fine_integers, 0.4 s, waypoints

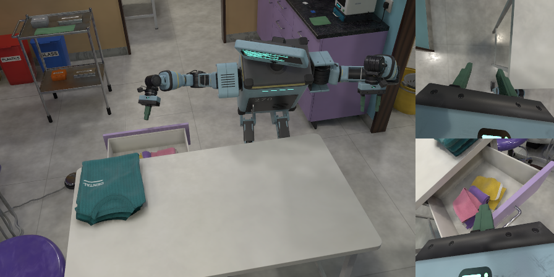R 124 -691 843, 73 -23 -64, -40 -91 -13, 0. L 424 384 1028, 37 -3 -93, -9 -100 0, 55. Base. Camera 1879 -402 2172, -76 2 -65, 6 100 -5
12356,-69065,84329,27148,-6634,13073,0,42398,38416,102807,30648,-1383,5879,5460,0,0,0

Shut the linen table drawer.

8256,-68072,79891,25865,-1551,16993,0,42397,38403,102812,30663,-1366,5874,5461,-1,-1,0
